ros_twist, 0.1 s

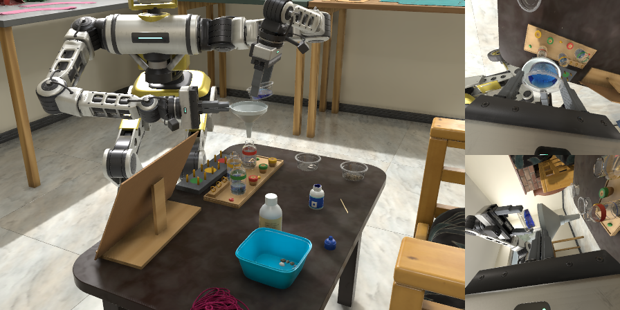R 353 251 191, -3 100 3, -2 3 -100, 0. L 361 346 247, -6 -21 -98, 95 -31 0, 72. Base. Camera 1608 360 586, -92 -7 -39, -7 100 -1

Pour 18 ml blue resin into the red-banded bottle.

right_twist: {linear: {x: 0.000, y: 0.000, z: 0.000}, angular: {x: 0.00, y: 0.00, z: 0.00}}
right_gripper: {position: 0.000}
left_twist: {linear: {x: -0.007, y: 0.005, z: 0.001}, angular: {x: 0.00, y: 0.00, z: 0.00}}
left_gripper: {position: 0.068}
cmd_vel: {linear: {x: 0.000, y: 0.000}, angular: {z: 0.00}}
